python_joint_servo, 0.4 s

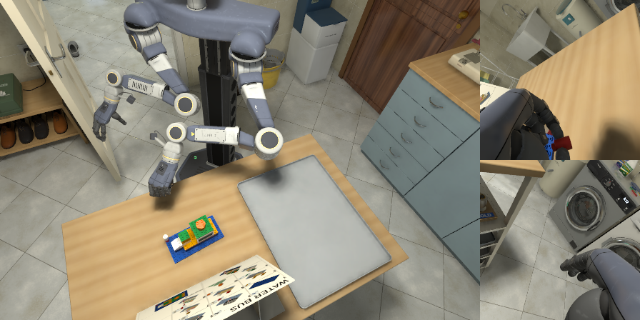R joints -59 53 120 134 -10 -83 -67, 335 -298 914, 0 0 -100, 97 -25 0, 96, tips 15 -12 123, 21 106 124, 4 106 125, -13 107 122, -28 104 102. L joints 33 70 -95 103 24 -76 63, 532 82 955, 18 14 -97, -97 20 -15, 6, tips 17 -29 106, 19 -55 108, 7 -44 67, -10 -41 60, -21 -40 54. Torso joints 618. Base. Camera 877 485 1845, -54 -19 -82, -38 93 4
right.servo_j([-1.038, 0.923, 2.091, 2.344, -0.177, -1.446, -1.165])
right.gripper.move(0.096)
right.move_thumb(0.015, -0.012, 0.123)
right.move_index(0.021, 0.106, 0.124)
right.move_middle(0.004, 0.106, 0.125)
right.move_ring(-0.013, 0.107, 0.122)
right.move_little(-0.028, 0.104, 0.102)
left.servo_j([0.576, 1.220, -1.660, 1.803, 0.423, -1.324, 1.102])
left.gripper.move(0.006)
left.move_thumb(0.017, -0.029, 0.106)
left.move_index(0.019, -0.055, 0.108)
left.move_middle(0.007, -0.044, 0.067)
left.move_ring(-0.010, -0.041, 0.060)
left.move_little(-0.021, -0.040, 0.054)
torso.move(0.618)
base.move(0.000, 0.000, 0.000)

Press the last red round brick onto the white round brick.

right.servo_j([-1.037, 0.923, 2.090, 2.345, -0.178, -1.447, -1.165])
left.servo_j([0.469, 1.256, -1.755, 1.653, 0.350, -1.278, 0.992])
left.gripper.move(0.003)
left.move_thumb(0.017, -0.030, 0.105)
left.move_index(0.019, -0.051, 0.106)
left.move_middle(0.007, -0.044, 0.068)
